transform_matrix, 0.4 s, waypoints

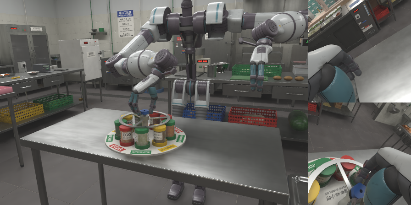R 723 -22 134, 1 0 -100, 63 -78 1, 35, tips 25 31 153, 31 86 154, 6 87 154. L 578 440 249, 1 0 -100, -100 0 -1, 75, tips 21 -11 153, 30 -105 155, 6 -106 155. Base. Camera 1666 423 445, -89 -37 -25, -38 92 -3
right matrix: 0.777 0.630 0.008 0.723 0.630 -0.777 0.000 -0.022 0.006 0.005 -1.000 0.134; gripper: 0.035; thumb: 0.025 0.031 0.153; index: 0.031 0.086 0.154; middle: 0.006 0.087 0.154
left matrix: -0.002 -1.000 0.005 0.578 -1.000 0.002 0.000 0.440 0.000 -0.005 -1.000 0.249; gripper: 0.075; thumb: 0.021 -0.011 0.153; index: 0.030 -0.105 0.155; middle: 0.006 -0.106 0.155
base: 0.000 0.000 0.000

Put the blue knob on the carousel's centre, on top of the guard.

right matrix: 0.351 0.936 0.003 0.725 0.936 -0.351 0.001 -0.023 0.003 0.003 -1.000 0.134; gripper: 0.051; thumb: 0.021 0.022 0.153; index: 0.030 0.093 0.154; middle: 0.006 0.094 0.155
left matrix: -0.002 -1.000 0.005 0.578 -1.000 0.002 0.000 0.440 0.000 -0.005 -1.000 0.248; thumb: 0.021 -0.010 0.153; index: 0.030 -0.106 0.155
